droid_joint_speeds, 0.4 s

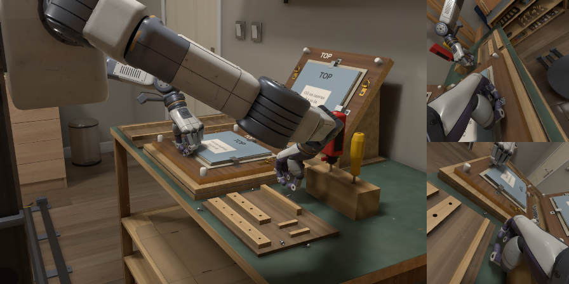R joints 57 30 -78 67 101 -54 -67, 571 -104 26, 0 0 -100, 4 100 0, 5, tips 18 33 106, 18 61 108, 6 44 74, -10 40 66, -21 39 59. L joints 30 60 -59 110 83 -48 -48, 413 195 54, 4 0 -100, -17 98 -1, 0, tips 17 -35 106, 19 -54 108, 6 -44 72, -10 -40 64, -21 -39 57. Torso joints 819. Base. Camera -82 -974 493, 43 85 -30, 89 -45 0

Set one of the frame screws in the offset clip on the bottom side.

[-0.10, -0.07, 0.01, -0.13, -0.05, 0.15, 0.03, 0.94, 0.000, 0.000, 0.000, 0.000, 0.003, 0.000, 0.000, 0.000, 0.000, 0.000, 0.000, 0.000, 0.000, 0.000, 0.000, 0.00, 0.00, 0.00, 0.01, 0.00, 0.00, 0.01, 0.95, 0.000, 0.015, 0.003, -0.002, -0.013, 0.003, 0.000, 0.000, 0.000, 0.000, 0.000, 0.000, 0.000, 0.000, 0.000, 0.000, 0.000, 0.000, 0.000]
